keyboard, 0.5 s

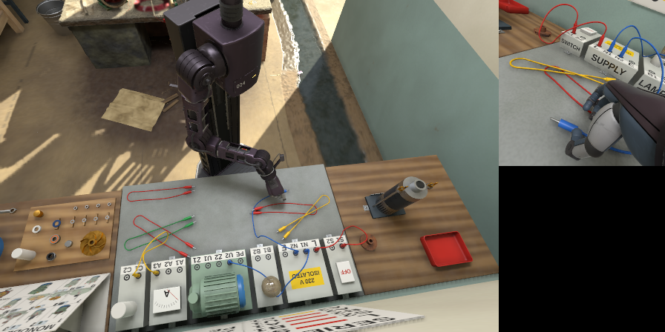R 177 997 387, 36 93 11, 29 0 -96, 20, tips 14 17 90, 14 62 92, 6 37 62, -8 34 56, -18 33 50. Base. Camera 1026, 3 89 46, 100 -3 0

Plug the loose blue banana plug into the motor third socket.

> d8 f25 w4 q2 x8 thumb -1 -3 0 index 0 -6 0
